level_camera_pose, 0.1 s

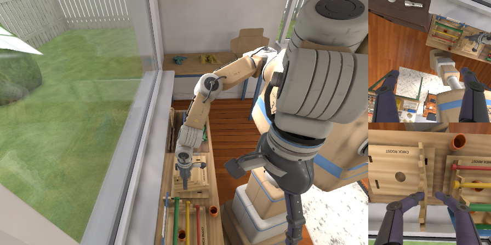R -27 779 462, -2 100 1, -2 1 -100, 21, tips 0 -19 146, 0 19 147. L 131 338 165, 0 100 0, -30 0 95, 126, tips 0 75 146, 0 -74 147. Base. Camera 1800, -3 67 75, 100 4 0
R493695366498600501498501400021t500500500i500500500 L533585291500600500470500595126t500500500i500500500 B500500500

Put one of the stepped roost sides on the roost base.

R493695366498600501498500400023t500498501i500500499 L532585291
